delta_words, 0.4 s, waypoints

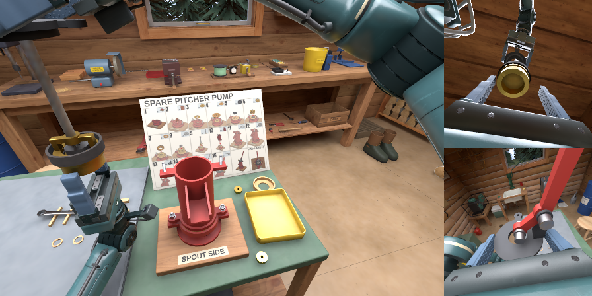R -219 14 249, -88 39 -28, -30 1 95, 92. L -228 206 262, 0 -100 0, -25 0 97, 90. Base. Head -11 34. Camera 506, 0 57 82, 100 0 0

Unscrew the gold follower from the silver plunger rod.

R right 1 up 4 near 1 tipleft 1 close 9 L right 1 up 1 near 1 tipaway 0 B500500500 E500500
